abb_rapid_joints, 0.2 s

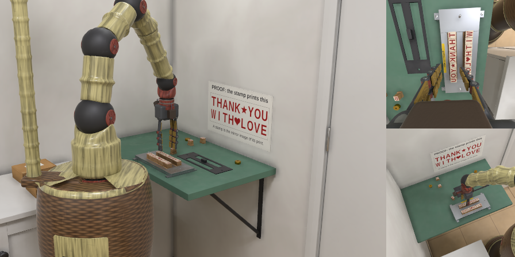R joints 19 12 37 94 1 37 119, 529 -168 76, 0 1 -100, -65 76 1, 51. Torso joints 257. Camera -1448 -416 723, 96 7 -28, 7 -100 1
MoveAbsJ [19.0,11.9,37.2,94.1,0.9,36.8,119.4], vmax, fine, tool0;
g_MoveTo 51.0;
Set_torso [256.6];

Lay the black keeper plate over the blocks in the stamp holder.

MoveAbsJ [24.4,14.2,36.3,91.4,0.1,37.9,114.6], vmax, fine, tool0;
g_MoveTo 90.9;
